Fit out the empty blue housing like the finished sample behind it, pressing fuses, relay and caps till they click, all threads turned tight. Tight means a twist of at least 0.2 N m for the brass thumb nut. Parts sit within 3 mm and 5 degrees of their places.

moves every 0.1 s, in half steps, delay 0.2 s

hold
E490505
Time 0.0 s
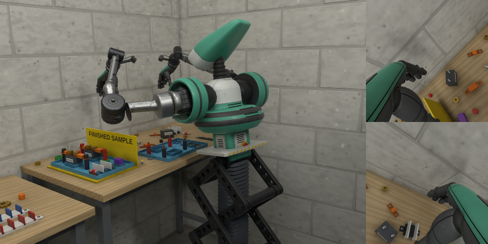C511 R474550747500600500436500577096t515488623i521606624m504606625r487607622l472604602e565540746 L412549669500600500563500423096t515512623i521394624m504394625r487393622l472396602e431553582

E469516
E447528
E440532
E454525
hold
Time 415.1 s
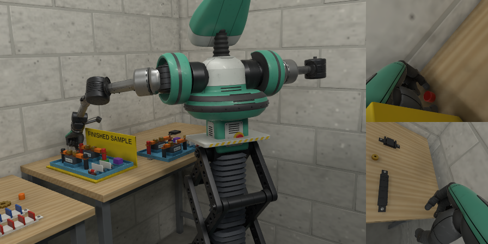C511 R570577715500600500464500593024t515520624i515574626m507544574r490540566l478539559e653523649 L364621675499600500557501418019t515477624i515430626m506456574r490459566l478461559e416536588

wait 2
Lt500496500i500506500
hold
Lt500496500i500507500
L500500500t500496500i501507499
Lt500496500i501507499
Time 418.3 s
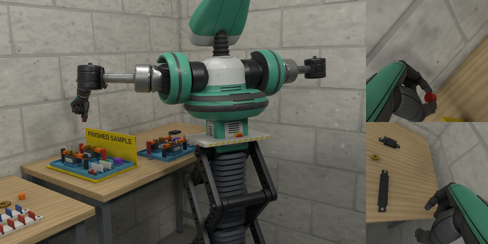C511 R570577715500600500464500593024t515520624i515574626m507544574r490540566l478539559e653523649 L383580678498600501561501421007t515470624i517441625m506455563r490458556l478458551e413521574

L612516517499492497500e500492517
L612516517499492497500
L612516517498492499500
L612516517498492499500
L612516517501492498500
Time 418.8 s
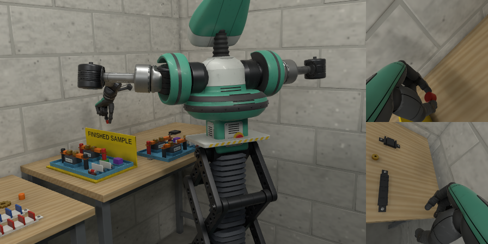C511 R570577715500600500464500593024t515520624i515574626m507544574r490540566l478539559e653524649 L413584682499600500566501425007t516469624i516441626m506455562r490457556l478458551e414521578

L612516517501492498500e509496553
L612516517498492499500e515494566
L610516516498492499500i503517493e522496575
L610518516498492499500e524502574
L612516517501492498500e533504580
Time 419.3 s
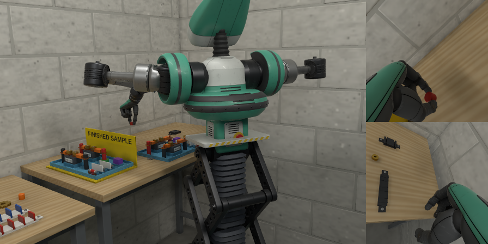C511 R570577715500600500464500593024t515520624i515574626m507544574r490540566l478539559e653524649 L439588685499600500571501430007t516469624i516441625m506455562r490457556l478458551e417520594

L613518515501490498500e541506585
L610518516500492500500e547510583
L604524514498492499500e554516582
L595526514498492499500e557518574
L582532511500494500500e553522562
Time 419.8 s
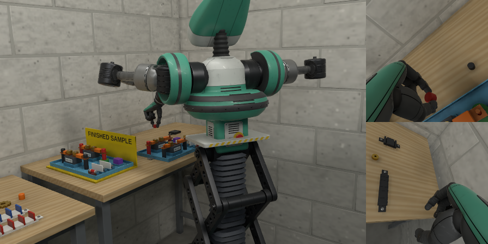C511 R570577715500600500464500593024t515520624i515574626m507544574r490540566l478539559e653523649 L468593690499600501577501436007t516470624i516441625m506455562r490457556l478458551e428522615

L557528508500496500500e538520541
L533520503e522514522
L514510501t501484495i503516494e508506507
hold
hold
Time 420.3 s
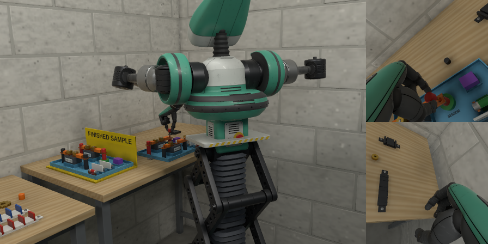C511 R570577715500600500464500593024t515520624i515574626m507544574r490540566l478539559e653523649 L481599691499600500579501439007t516470624i516441625m506455562r490457556l478458551e437527625

hold
L500500500
L497504501
L495508502501498503500
L495508502
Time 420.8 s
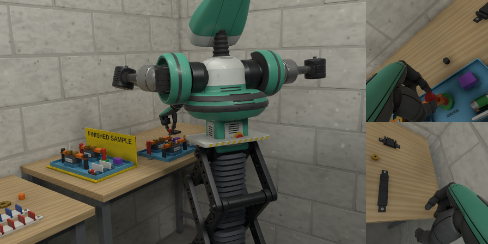C511 R570577715500600500464500593024t515520624i515574626m507544574r490540566l478539559e653523649 L481600692499600500579501439007t516470624i516441625m506455562r490457556l478458551e437527625

L497510501
L499510502499500502500
L500510500
L500508500
L500508500
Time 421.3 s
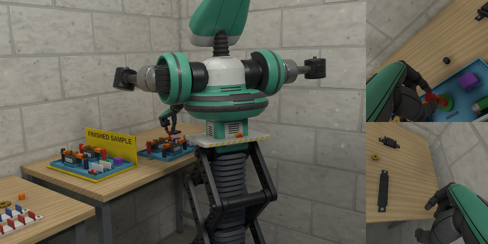C511 R570577715500600500464500593024t515520624i515574626m507544574r490540566l478539559e653523649 L480602692497600500579502439007t516470624i516441625m506455562r490457556l478458551e438528626

L500506500
L500506500
L500506500
L500508500
L500508500
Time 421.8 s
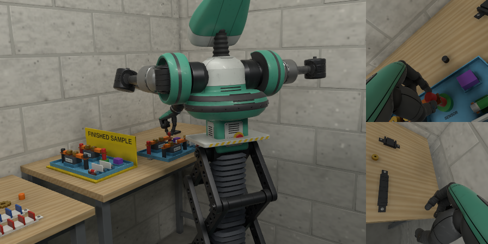C511 R570577715500600500464500593024t515520624i515574626m507544574r490540566l478539559e653523649 L480604692497600500579502439007t516470624i516441625m506455562r490457556l478458551e438529626

L500508500
L501508498
L501506498
hold
L500502500
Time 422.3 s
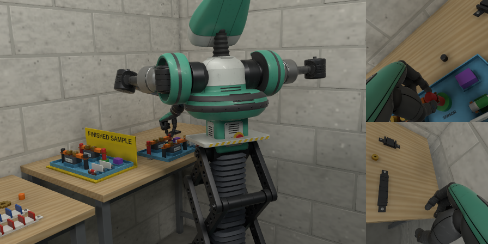C511 R570577715500600500464500593024t515520624i515574626m507544574r490540566l478539559e653523649 L480606692497600500579503439007t516470624i516441625m506455562r490457556l478458551e438530626

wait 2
Lt500490498i501510497
Lt500498500i500502500
Lt500501500i500499500
Lt500501500i500499500
Lt500502499i500498499
Lt501502500i500498500
Lt501504500i500496500
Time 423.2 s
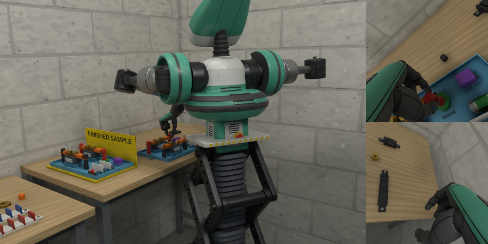C511 R570577715500600500464500593024t515520624i515574626m507544574r490540566l478539559e653523649 L480606692497600500579502439010t515472624i516439626m506455562r490457556l478458551e438531626

L500498500t500502500i500495500m500500502r500501502l500501501
Lt499500500i499496500m500501505r500502504l501502503
Lm500500506r500502507l501502506
Lm500500506l500500504
Lm500500503l500500502
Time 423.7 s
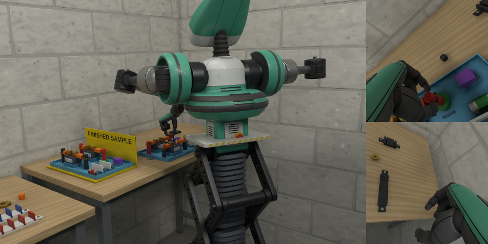C511 R570577715500600500464500593024t515520624i515574626m507544574r490540566l478539559e653523649 L480606692497600500579502439015t515474624i515433625m507456567r490459560l478460554e438531626

L500496500m500500502r500500502l500500502
L501486498m500500502r500500502
L501478496r500500502
L503476497m500500502r500500502l500500501e498482499
L503480499m500500502
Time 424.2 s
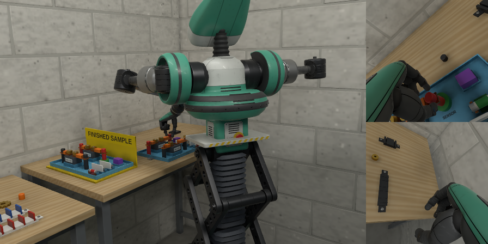C511 R570577715500600500464500593024t515520624i515574626m507544574r490540566l478539559e653523649 L481604692497600500579503439014t515474624i515433625m507456571r490459564l478460558e438530626

L502488501
Lm500500502
Ll501501501
hold
Lt500496500i500504500
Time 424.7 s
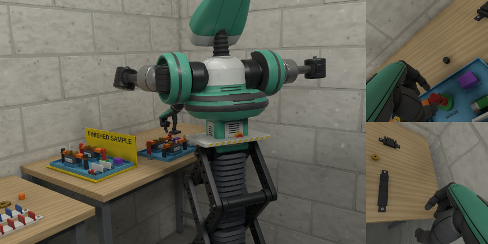C511 R570577715500600500464500593024t515520624i515574626m507544574r490540566l478539559e653523649 L481601692497600500579502439014t515474624i515433625m507456574r490460566l479461559e438527626

Lt500495500i500505500
L501498498i500505500
Lt500496500i501505500
Lt500496500i501505500
Lt500496500i501505500
Lt500496500i500505500
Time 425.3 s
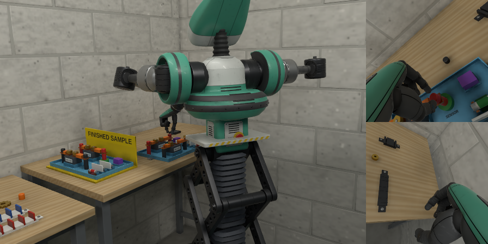C511 R570577715500600500464500593024t515520624i515574626m507544574r490540566l478539559e653523649 L481601692497600500579502439003t515467624i516441626m507456574r490460566l479461560e438527626

Lt500496500i500505500
Lt499496500i500505500
Lt500496500i501505500
L500502500t500496500
L500506500t500495500
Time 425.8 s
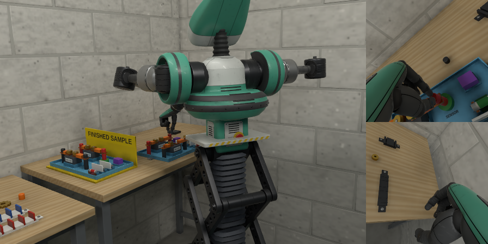C511 R570577715500600500464500593024t515520624i515574626m507544574r490540566l478539559e653523649 L481601692497600500579502439000t515462624i516447626m507456574r490460566l479461560e438527626

L500512500t500496499i500504499
L500514500t500495498i500504498m500501497r500500498l500500498
L501516498t501495498i501505498r500500497
L501522498t501489496i502511496m500500497l501500497
L499524497t501492498i502510497m500500497r500500497
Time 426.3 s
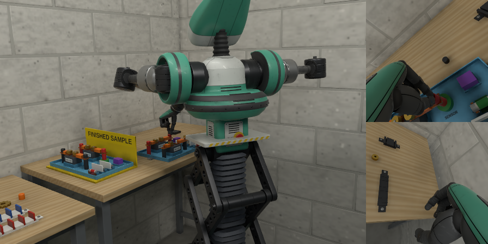C511 R570577715500600500464500593024t515520624i515574626m507544574r490540566l478539559e653523649 L481603692497600501579503439000t515460624i517448625m507457572r490460564l479461558e438528626

L499524497m500500497l500499498
Lm500500497r500499498
Ll500499499
hold
R493504506 L501518498t501492497i501507497
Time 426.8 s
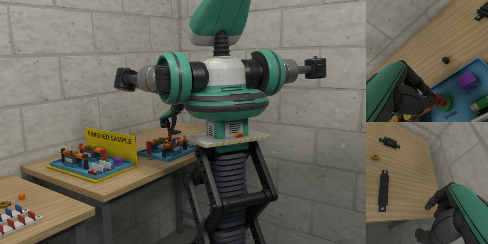C511 R570577715500600500464500593024t515520624i515574626m507544574r490540566l478539559e653523649 L481603692497600502579503439000t514461625i517450625m507456568r490459561l479460555e438529626

R478512511500498500500 L501504498498500499500t501500499i499498500m500500502r500500501l500500501
R460522519500494500500 L497488497500500500500t501510500i498486501m500500505r500500502l500501503
R440530526500492500500 L487474490t501515500i498479501m499500506r499499503l500501504
R428536529500492500500 L470466479500498500500i498483500r500500502
R419542530500492500500 L447470460500494500500i499491499m500500502r500500502e454476454
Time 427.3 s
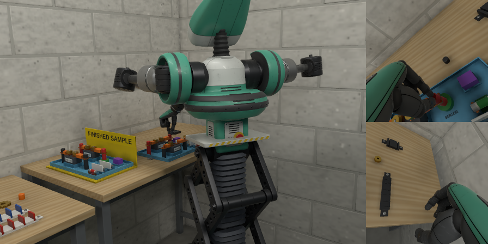C511 R562582719500600500460500592024t515520624i515574626m507544574r490540566l478539559e648520657 L480600691497600502579503439005t515469625i516440626m506457572r490459563l478461558e436528625

R414546532500490500500 L429472446500494500500e445476437
R411546534502490501500 L419472438500494500500r500501501e439478420
R411546535502490501500 L416470436498494499500r500501501e443480411
R411546534502490501500 L414472434498494499500e446484399
R413546534502490501500 L417472433498494499500e452490393
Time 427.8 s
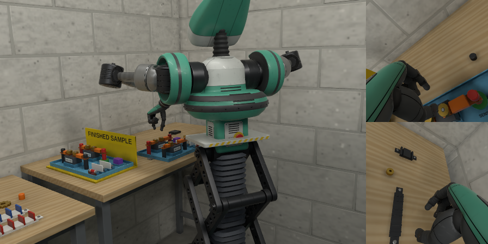C511 R540594727500600499453501588024t515520624i515574626m507544574r490540566l478539559e626516675 L462593678497600502582503443017t515476624i515431625m507456574r490459565l478461559e423522607

R413546534502490501500 L418472431498492499500r500500501e461494388
R412546536502490501500 L420472431498492499500e471498385
R412544536501490503500 L420470431500494500500e483504381
R416546533501490503500 L421472428500494500500e491510376
R423540532502490501500 L420470425500494500500
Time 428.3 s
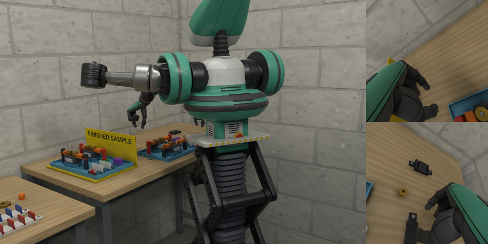C511 R515608737500600499444501583024t515520624i515574626m507544574r490540566l478539559e602522685 L438585658498600501586502449017t515476624i515431625m507456574r490460566l478461559e413521577

R436534526502492501500 L422472426498494499500
R452524522 L425472425498492499500
R471516514502498501500 L425472423498492499500
R486506507 L426472421498494499500
L426472421499494502500
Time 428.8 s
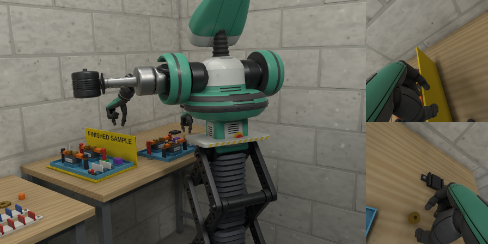C511 R501615742500600499439501580024t515520624i515574626m507544574r490540566l478539559e584530685 L418577638500600500589500454017t515476624i515431625m507456574r490460566l478461559e418527545

L428472422499492502500e552534419
L430472422500492500500e552530435
L436474429500494500500e547524446
L445480437498496499500e539514455
L458486453498496499500e526510474
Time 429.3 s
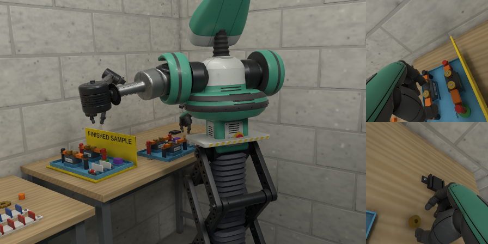C511 R501615742500600500439500580024t515520624i515574626m507544574r490540566l478539559e583530685 L400570618500600501591500459017t515476624i515431625m507456574r490460566l478461559e432535524

L473488470e517508485
L488494487
hold
hold
hold
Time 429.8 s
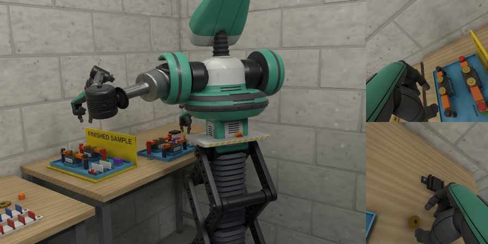C511 R501615742500600500440500580024t515520624i515574626m507544574r490540566l478539559e583530685 L395569612500600500592500460017t515476624i515431625m507456574r490460566l478461559e436537520

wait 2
R501502498
R499506497500498500500
R500510496
R500510496
R500510494
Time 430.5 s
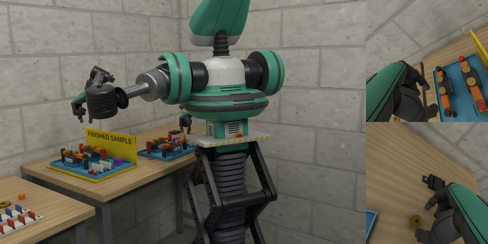C511 R501616742500600500439500579024t515520624i515574626m507544574r490540566l478539559e583530685 L395569612500600500592500460017t515476624i515431625m507456574r490460566l478461559e436537520

R498510495
R500510496
R501510498
R500510500
R500512500
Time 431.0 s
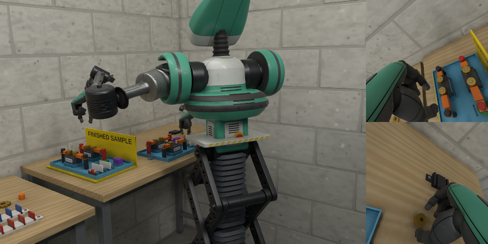C511 R501618741500600500439500579024t515520624i515574626m507544574r490540566l478539559e583532685 L395569612500600500592500460017t515476624i515431625m507456574r490460566l478461559e436537520

R500512500
R500510500
R500510500
R500512500
hold
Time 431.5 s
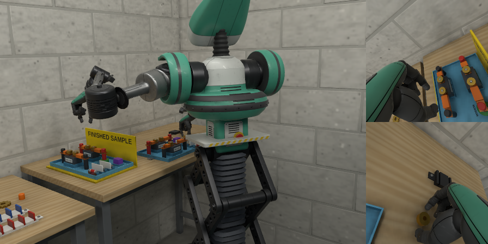C511 R501621741500600500439500579024t515520624i515574626m507544574r490540566l478539559e582534685 L395569612500600500592500460017t515476624i515431625m507456574r490460566l478461559e436537520

R501500498
hold
hold
R502500501
hold
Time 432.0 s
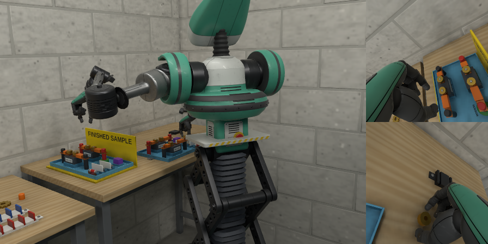C511 R501622741500600500439500579024t515520624i515574626m507544574r490540566l478539559e582534685 L395569612500600500592500460017t515476624i515431625m507456574r490460566l478461559e436537520

hold
Rt500504500i500495500
Rt500505500i500494500
Ri500493500
Rt500504500i500493500
Rt500504500i500493500
R501500498t500504500i501493499
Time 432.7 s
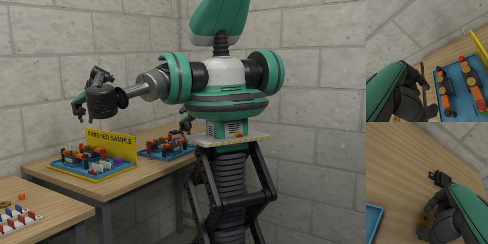C511 R501621741500600500439500579015t515525624i515567626m507544574r490540566l478539559e582534685 L395569612500600500592500460017t515476624i515431625m507456574r490460566l478461559e436537520

Rt500504500i501492499
Rt501502500i501495499
Rt501507498i501492498m500500499r500500499l500500499
Rt501511497i502489497m500500497r500500497l501500497
Rt501513496i502488496
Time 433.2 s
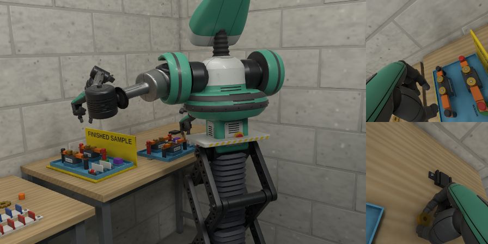C511 R501621741500600500439500579012t515526625i515563626m507544574r490540566l478539559e582534685 L395569612500600500592500460017t515476624i515431625m507456574r490460566l478461559e436537520

Ri502487496m500500497r500500497l501501497
Rm500500497r500500497l501501498
Rm500500497l500500498
Rm500500497r500500497l500500498
hold
R499494497m500500497r500501497l500501498
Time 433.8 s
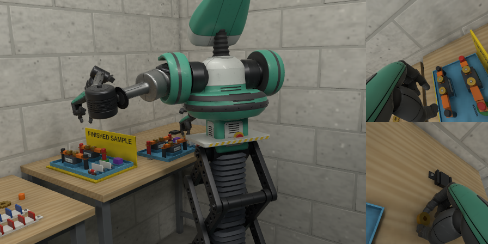C511 R501621741500600500439500579011t515527624i515562626m507544568r490540561l479540554e582534685 L395569612500600500592500460017t515476624i515431625m507456574r490460566l478461559e436537520

R499478487500498500500
R495464470500496500500t501512497m500500497r500501498l500501498
R491460442500494500500
R488460418500492500500m500501498r500501498l500501499
R485458403500492500500
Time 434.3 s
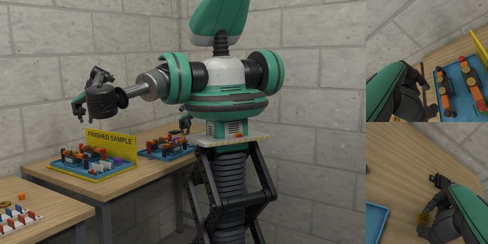C511 R500616734500600500437500578011t515527624i515562626m507544565r490541557l478541552e586529685 L395569613500600500592500460017t515476624i515431625m507456574r490460566l478461559e436537520

R484456401498490499500
R484456401498490499500
R482456398498490499500
R482456398498490499500
R484456399498490499500
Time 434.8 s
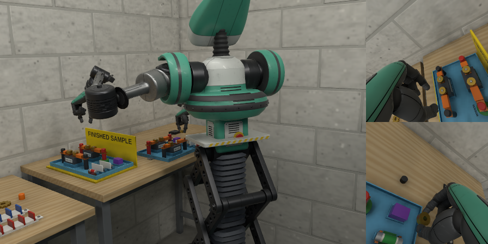C511 R496605709500600500431500572011t515527624i515562626m507545563r490542556l478542551e591521685 L395569612500600500592500460017t515476624i515431625m507456574r490460566l478461559e436537520

R484458399498490499500
R482460398500490500500e484474498
R483472396500490500500e473482498
R482486398498490499500e470488499
R485508403498490499500
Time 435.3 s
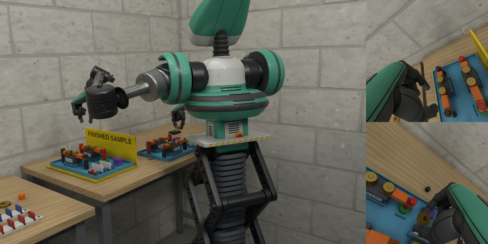C511 R492594679500600500424500565011t515527624i515562626m507545563r490542556l478542551e589515685 L395569612500600500592500460017t515476624i515431625m507456574r490460566l478461559e436537520

R487518419500492500500
R493524441498496499500
R494516465498498499500
R498508484
R500502496500498500500
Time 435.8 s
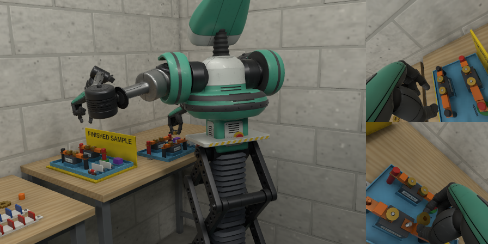C511 R489598663500600499421501561011t515527624i515562626m507545563r490542556l478542551e580518685 L395569612500600500592500460017t515476624i515431625m507456574r490460566l478461559e436537520

hold
hold
R500500500
R503504499499500502500
R503508497501500503500
R503508497
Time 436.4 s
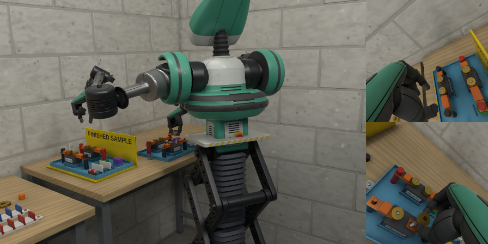C511 R489598663500600500420500561011t515527624i515562626m507545563r490542556l478542551e580518685 L395569612500600500592500460017t515476624i515431625m507456574r490460566l478461559e436537520

R502508494501500503500
R502508494503500503500
R503510497
R503510499
R502510501
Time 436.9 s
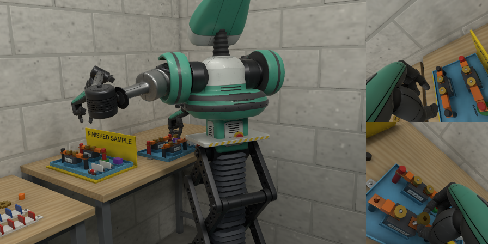C511 R490601662498600501420497561011t515527624i515562626m507545563r490542556l478542551e580521685 L395569612500600500592500460017t515476624i515431625m507456574r490460566l478461559e436537520

R500508500
R500508500
R500506500
R500506500
R500508500
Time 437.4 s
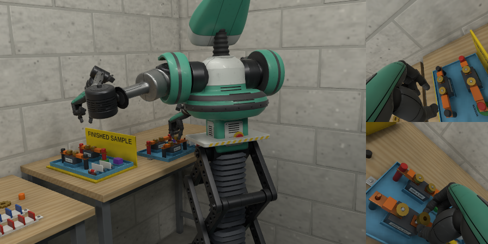C511 R490603662498600501421497561011t515527624i515562626m507545563r490542556l478542551e580522685 L395569612500600500592500460017t515476624i515431625m507456574r490460566l478461559e436537520

R500510500
R500510500
R500510500
hold
hold
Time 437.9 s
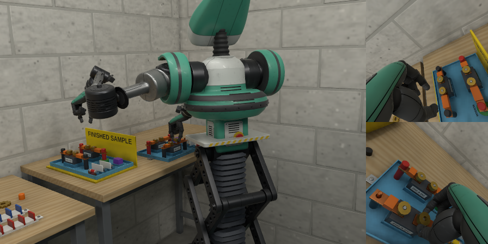C511 R490606662498600501421497561011t515527624i515562626m507545563r490542556l478542551e579524685 L395569612500600500592500460017t515476624i515431625m507456574r490460566l478461559e436537520

Rt501510498i502489497m500500499r499501500
Rt500504499i500495499r500501500
Rt500499500i500501500m500500501r500499500
Rt500499500m500500501r500499500
Rt500498500i500502500
Rt500498500i500502500
Rt500496500i500505500
Rt500495500i500508499m500498504r500498503l500500503
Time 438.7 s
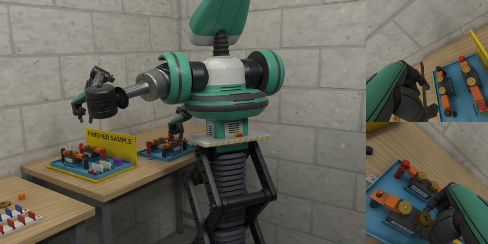C511 R490606662498600501421497561015t515525624i515565626m507545564r490542556l478542551e579524685 L395569612500600500592500460017t515476624i515431625m507456574r490460566l478461559e436537520

Rt500497500i500506499m499500506r500499506l501498505
Ri500503500m499500506r500499505l500499503
Rm499500506l501498505
Rm500499505r500500502l501498503
Rr500500502l501499503
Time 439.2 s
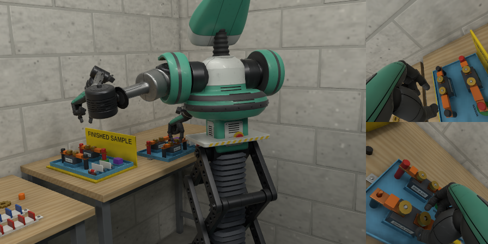C511 R490606662498600501421497561022t515521624i515573625m506544570r490540562l478540555e579524685 L395569612500600500592500460017t515476624i515431625m507456574r490460566l478461559e436537520

R500494500r500500502l500500502
R500486500500498500500r500500502
R505482498500474496500r500500502
R510482497499444491500
R512488496498426488500
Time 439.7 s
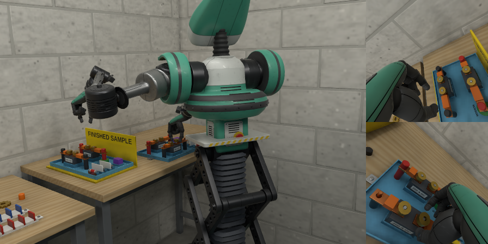C511 R490605662498600501419498559022t515521624i515573626m506543574r490540565l479539560e581521685 L395569612500600500592500460017t515476624i515431625m507456574r490460566l478461559e436537520

R513494494496420488500
R510496496496430490500e487422484
R508492497497442492500 Le500502500
R507492499499450493500e480456486
R505494498500462496500i500497499e498496499
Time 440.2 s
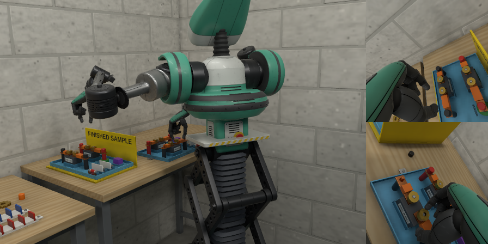C511 R493602660508600501400508495023t515521624i515574626m506543574r490540566l479539560e581504682 L395569612500600500592499460017t515476624i515431625m507456574r490460566l478461559e436538520

R505504498i500499499
R503506499498510499500e506522507
R499508497498538499500i500501500e515534510
R497510497501554498500e522562515 Le500502500
R496514499501560498500i499502501e521586517
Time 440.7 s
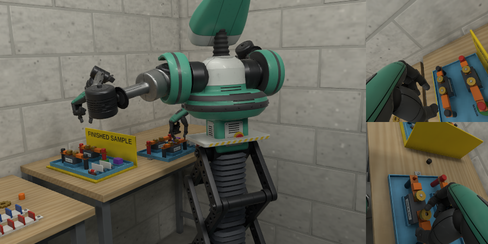C511 R494602660510600500401510490021t515521624i516571624m506543574r490540566l479539560e582506683 L395568613500600500592500460017t515476624i515431625m507456574r490460566l478461559e436537520

R497514501501578498500i499504502e514596512
R499514502498602499500
R503514503499618497500i498506502
R504516501499622497500i498505501
R504512495500622496500i498504501
